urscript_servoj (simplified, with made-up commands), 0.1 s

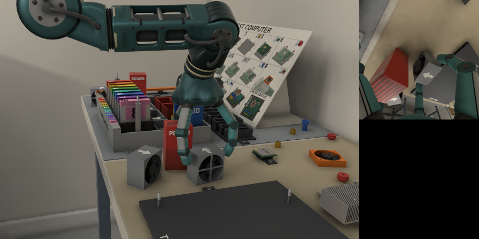R joints 3 -3 96 29 -102 75, 352 16 53, 5 -17 -98, 28 -94 17, 130, tips 0 -116 131, 45 26 153, -45 26 153. Torso joints 825. Base. Camera 161 -608 331, 22 92 -32, 98 -22 3
servoj([0.0458, -0.0542, 1.6747, 0.5040, -1.7772, 1.3003])
rq_move(31)
set_thumb([0.000, -0.116, 0.131])
set_index([0.045, 0.026, 0.153])
set_middle([-0.045, 0.026, 0.153])
set_torso([0.825])
set_base([0.000, 0.000, 0.0000])

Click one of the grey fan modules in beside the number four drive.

rq_move(42)
set_thumb([0.000, -0.116, 0.132])
set_index([0.036, 0.021, 0.153])
set_middle([-0.036, 0.021, 0.153])
set_base([0.000, 0.000, -0.0002])
